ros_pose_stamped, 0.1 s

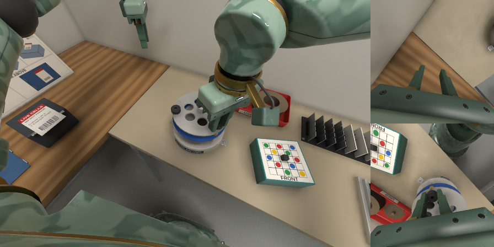R 408 0 133, 0 0 -100, -73 69 0, 24. L 661 316 167, 1 0 -100, -93 -36 -1, 37. Base. Head 17 56. Camera 205 21 407, 54 17 -83, 30 -95 0
right_pose: {position: {x: 0.4076, y: 0.0003, z: 0.1328}, orientation: {x: 0.396, y: -0.918, z: -0.002, w: 0.000}}
right_gripper: {position: 0.0238}
left_pose: {position: {x: 0.6612, y: 0.3163, z: 0.1671}, orientation: {x: -0.824, y: 0.567, z: -0.003, w: 0.001}}
left_gripper: {position: 0.0367}
base: {forward: 0.0000, left: 0.0000, turn_left: 0.000}
head: {pan: 0.302, tilt: 0.972}

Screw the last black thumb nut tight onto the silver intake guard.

right_pose: {position: {x: 0.4078, y: 0.0006, z: 0.1306}, orientation: {x: 0.396, y: -0.918, z: -0.002, w: 0.000}}
right_gripper: {position: 0.0093}
left_pose: {position: {x: 0.6611, y: 0.3164, z: 0.1670}, orientation: {x: -0.824, y: 0.567, z: -0.003, w: 0.001}}
base: {forward: 0.0000, left: 0.0001, turn_left: 0.000}
